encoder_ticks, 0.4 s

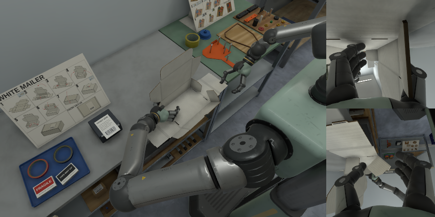R joints 92 78 -120 117 -36 24 -50, 400 -223 71, 1 72 -70, -100 0 -1, 69, tips 0 -45 145, 23 42 147, 0 43 147, -23 43 147. L joints 53 59 -85 103 -18 14 -47, 526 100 41, 28 -82 -50, 96 24 13, 70, tips 0 44 145, 23 -43 146, 0 -43 147, -23 -43 146. Torso joints 744. Base. Camera 59 516 961, 43 -35 -83, -65 -76 -2
3093,2931,684,3379,1637,2325,1478,69,0,-45,145,23,42,147,0,43,147,-23,43,147,2654,2720,1078,3221,1842,2203,1518,70,0,44,145,23,-43,146,0,-43,147,-23,-43,146,744,0,0,2048

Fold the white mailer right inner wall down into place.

3087,3009,674,3387,1572,2371,1358,70,0,-45,145,23,43,146,0,42,147,-23,43,147,2639,2713,1068,3211,1861,2188,1489,68,0,42,144,23,-39,148,0,-43,146,-23,-43,146,743,0,0,2048
